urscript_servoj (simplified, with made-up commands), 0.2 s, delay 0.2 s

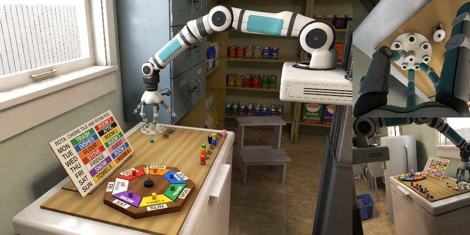R joints 7 73 55 0 52 -99, 746 -90 69, 0 0 -100, -3 100 0, 41, tips 0 -29 146, 111 -36 131, 17 23 146, -17 23 147, -113 -36 129. Torso joints 861. Base. Camera 162 1226 568, 31 -89 -32, -94 -33 -1
servoj([0.1302, 1.2790, 0.9614, -0.0055, 0.9019, -1.7259])
rq_move(188)
set_thumb([0.000, -0.029, 0.146])
set_index([0.111, -0.036, 0.131])
set_middle([0.017, 0.023, 0.146])
set_ring([-0.017, 0.023, 0.147])
set_little([-0.113, -0.036, 0.129])
set_torso([0.861])
set_base([0.000, 0.000, 0.0000])

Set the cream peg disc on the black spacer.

servoj([0.1278, 1.3063, 0.9385, -0.0063, 0.8968, -1.7232])
rq_move(204)
set_thumb([0.000, -0.025, 0.146])
set_index([0.113, -0.037, 0.130])
set_middle([0.014, 0.019, 0.146])
set_ring([-0.013, 0.019, 0.146])
set_little([-0.112, -0.036, 0.129])
